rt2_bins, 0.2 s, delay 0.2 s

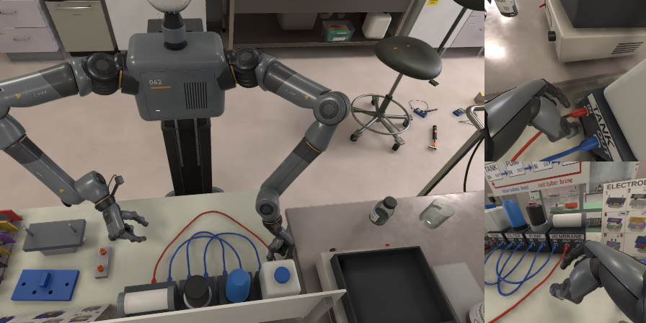R 411 -169 953, 6 67 -74, 100 -9 -1, 19, tips 26 20 124, 26 72 125, 6 40 65, -13 38 59. L 549 271 901, 57 -37 -73, 0 -90 45, 20, tips 25 -20 124, 26 -72 124, 6 -40 65, -13 -38 59. Base. Camera 918 36 1937, -61 14 -78, 15 99 6

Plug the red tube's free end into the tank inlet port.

0 128 128 128 128 128 128 203 128 128 128 128 128 128 128 128 128 128 128 128 118 128 143 128 128 128 204 128 128 128 128 128 128 128 128 128 128 128 128 128 128 128
